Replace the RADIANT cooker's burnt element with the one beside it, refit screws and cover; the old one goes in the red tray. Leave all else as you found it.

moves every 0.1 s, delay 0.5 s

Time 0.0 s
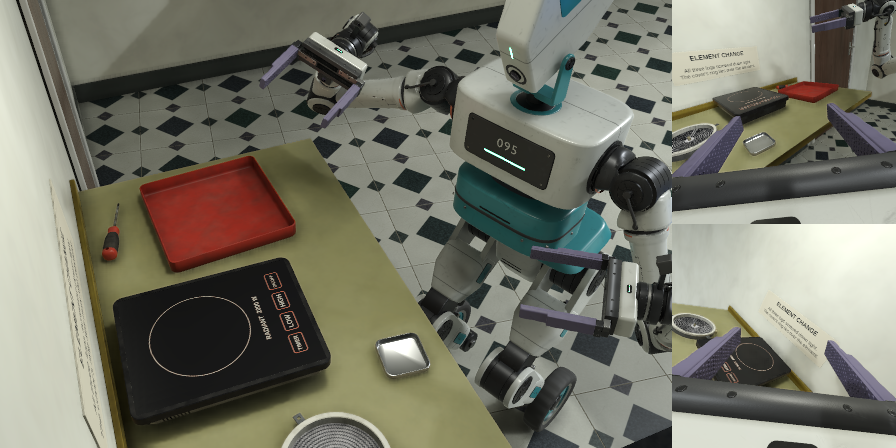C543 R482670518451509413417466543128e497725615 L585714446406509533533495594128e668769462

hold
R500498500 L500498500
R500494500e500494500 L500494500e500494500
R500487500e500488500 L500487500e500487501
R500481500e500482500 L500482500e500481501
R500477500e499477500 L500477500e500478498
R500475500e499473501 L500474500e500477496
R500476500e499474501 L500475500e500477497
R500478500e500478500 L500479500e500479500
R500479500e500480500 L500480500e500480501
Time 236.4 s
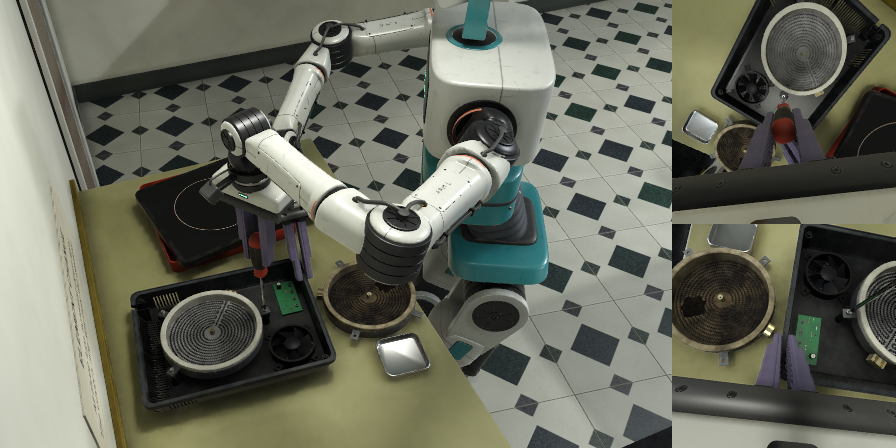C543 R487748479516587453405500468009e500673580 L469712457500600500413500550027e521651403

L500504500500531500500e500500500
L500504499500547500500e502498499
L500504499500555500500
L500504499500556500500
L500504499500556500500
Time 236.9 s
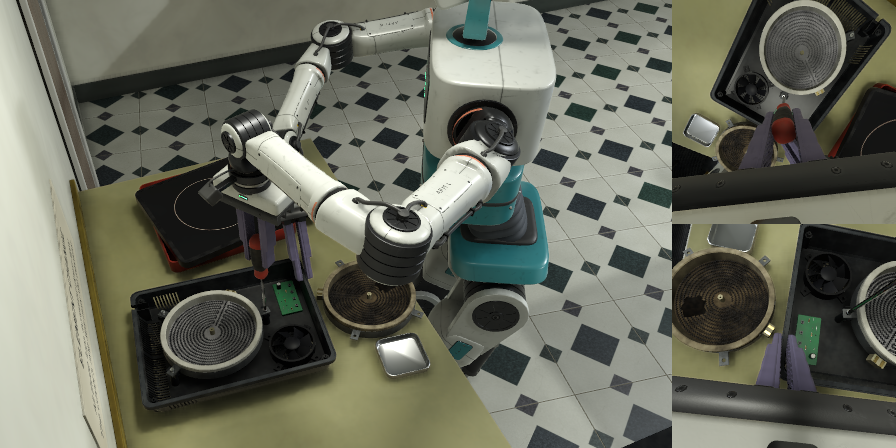C543 R487748479516587453405500468009e500673580 L469713457500600500419500559027e520651403

L500504499500556500500
L500504499500556500500
L500504499500555500500e501501499
L500504499500555500500e500500500
L500504500500556500500e500501500
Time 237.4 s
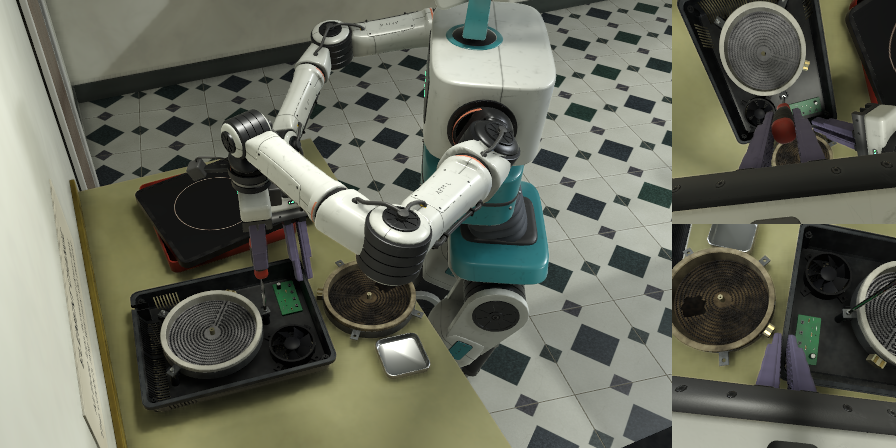C543 R487748479516587453405500468009e500673580 L469713457500600500503500600027e521651403

L500504500500556500500e500502500
L499504500500556500500e500501500
L499504499500556500500
L500504499500556500500
L500504500500556500500
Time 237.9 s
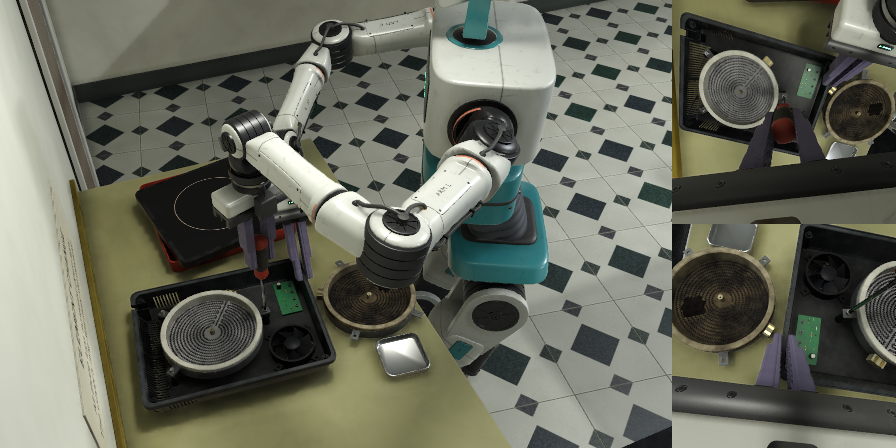C543 R487748479516587453405500468009e500673580 L469713457500600500588500548027e521652403

L500504500500556500500
L499504500500557500500e500500500
L499504500500557500500
L500504500500558500500
L500504500500556500500
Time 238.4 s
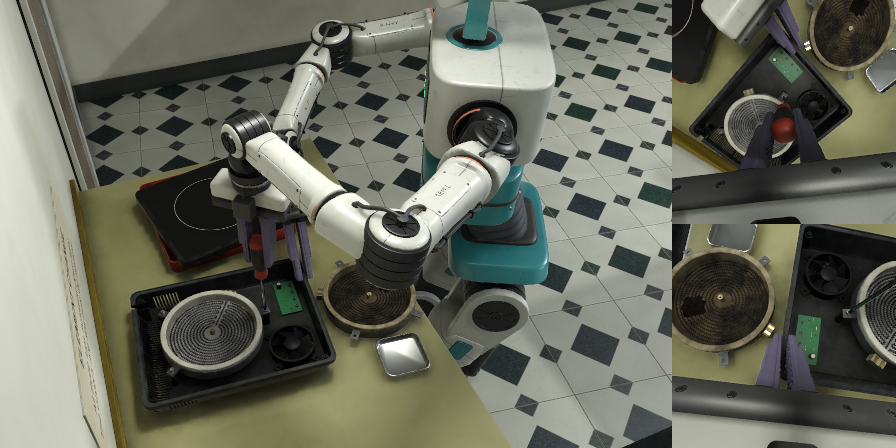C543 R487748479516587453405500468009e500673580 L469713457500600500586500449027e520653403

R500500500500500500500 L500500500500498500500
hold
hold
hold
hold
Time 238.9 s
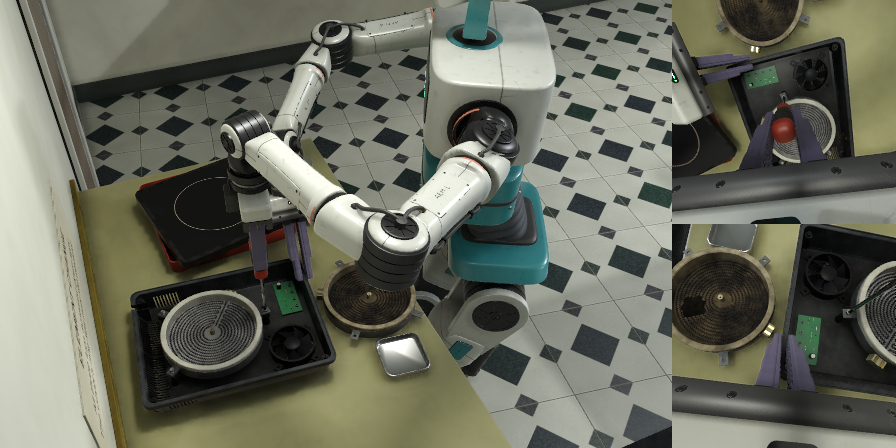C543 R487748479516587453405500468009e500673580 L468713457500600500502500400027e520654403

L499502500500504500500
L499504500500510500500
L500504500500515500500
L500504500500518500500
L500504499500518500500
L500504499500517500500e501497500
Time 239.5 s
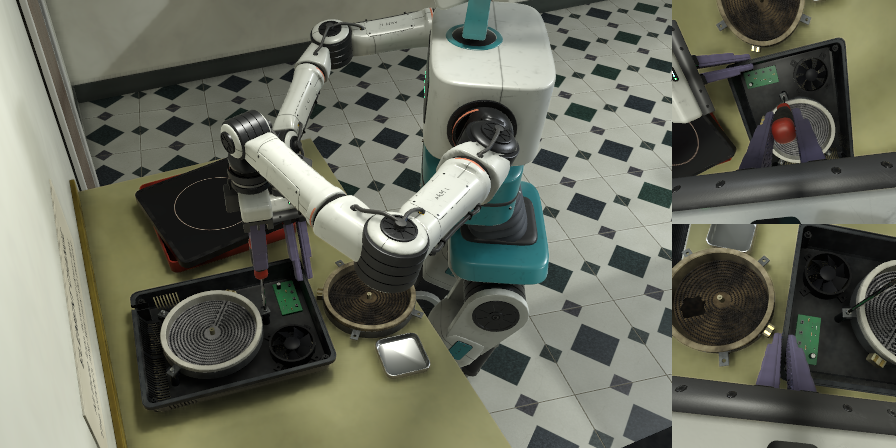C543 R487748479516587453405500468009e500672580 L468713457500600500521500402027e520654403

L500504500500512500500e501497500
L500504500500507500500
R500500500500499500504
hold
hold
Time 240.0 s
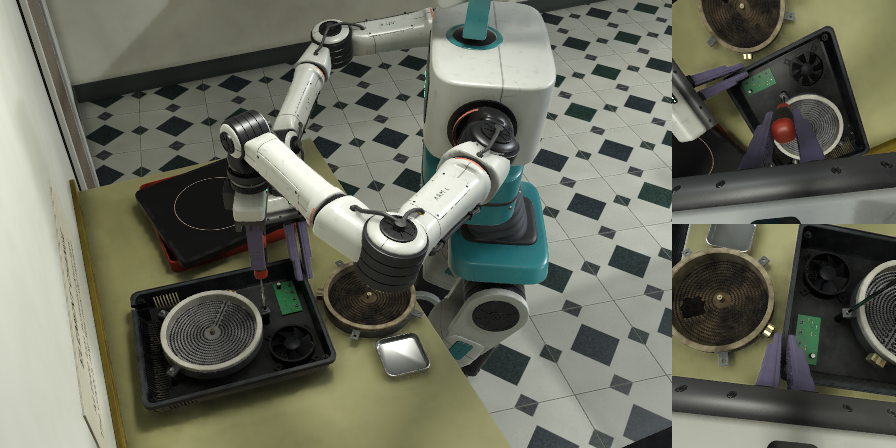C543 R487748479516587453405500469009e500672580 L468713457500600500496500400027e520654403

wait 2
L500503500500500500500
L500502500500496500500
L500500500500496500500
L500498500
L500494500
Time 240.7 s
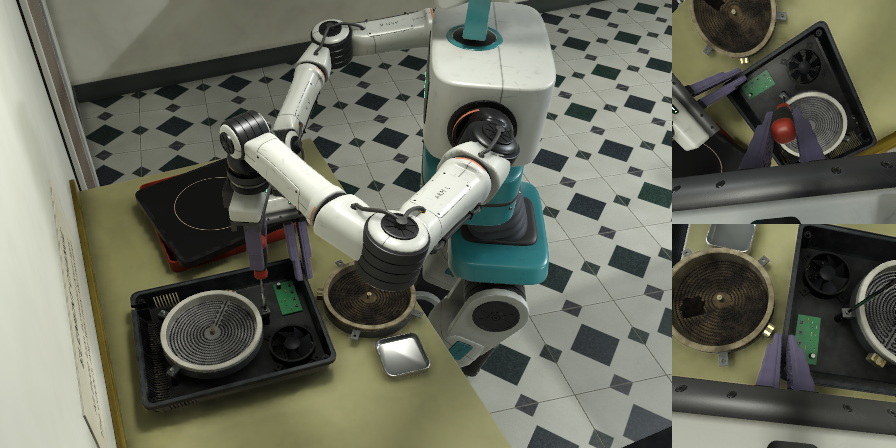C543 R487748479516587453405500469009e500672580 L468713457500600500491500400027e520653403

L500491500
L500493500
hold
hold
hold
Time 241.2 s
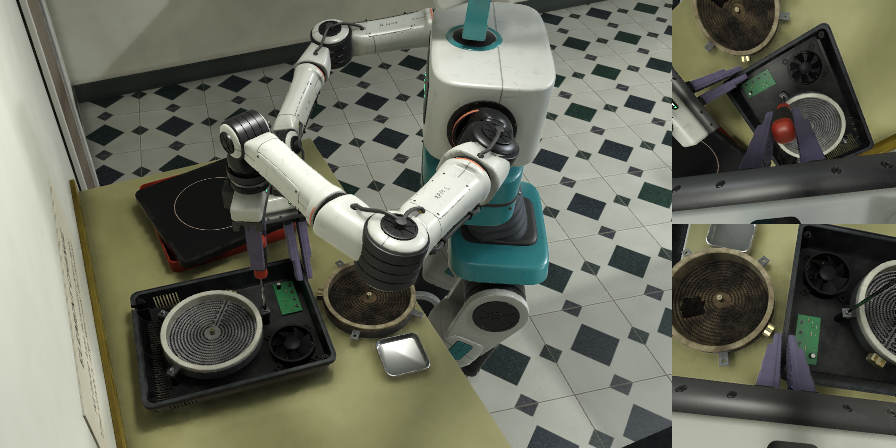C543 R487748479516587453405500469009e500672580 L468712457500600500495500400027e520653403

L499495500500497500500
L497490500500492500500
L494491500500481500500
L491495500500469500500
L487498499500459500500
L485500499499452500500
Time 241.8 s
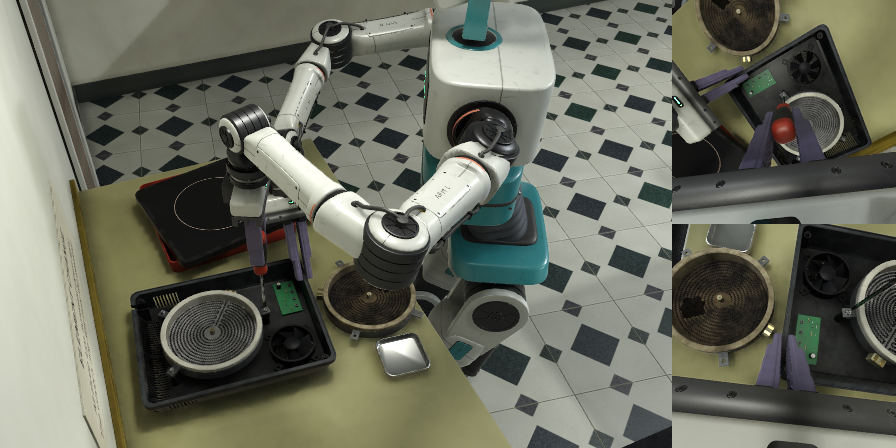C543 R487748479516587453405500469009e500672580 L468710457500600500496500400027e520653404

L484500499500448500500e492494507
L484500499500446500500e492494507
L484499499500445501500e492495507
L484500500500445500500e492497507
L484500500500446500500e492496508
